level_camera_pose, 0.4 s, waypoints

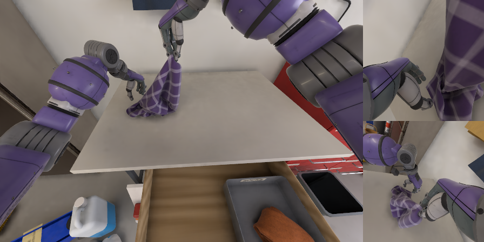R -26 135 416, 1 100 0, -80 1 60, 0, tips 13 40 124, 23 49 125, 4 48 125, -12 47 122. L -211 325 488, -19 98 2, -51 -8 -86, 48, tips 15 -16 124, 21 -79 125, 4 -78 126, -12 -79 122. Base. Head 0 46. Camera 498, 0 72 70, 100 0 0
R493534354501600500420501560000t500500500i500500500m500500500r500500500 L447581372481598502449492414048t500500500i500500500m500500500r500500500 B500500500 E500500

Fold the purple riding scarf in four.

R493534354501600500420500559000t503514495i498490496m500499499 L447592372481598502450492414044t500497500i500503500m500503500r500503500
